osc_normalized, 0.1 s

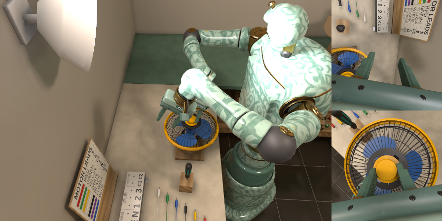R 387 8 1047, 25 30 -92, 74 -68 -2, 42. L 514 176 1244, 42 -4 -91, 86 -30 41, 50. Base. Camera 552 761 1964, -4 -66 -75, -100 8 -2

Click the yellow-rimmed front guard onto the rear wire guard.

[-0.002, 0.000, -0.025, 0.000, 0.000, 0.000, 0.42, 0.000, 0.000, 0.000, 0.000, 0.000, 0.000, 0.09, 0.000, 0.000, 0.000]
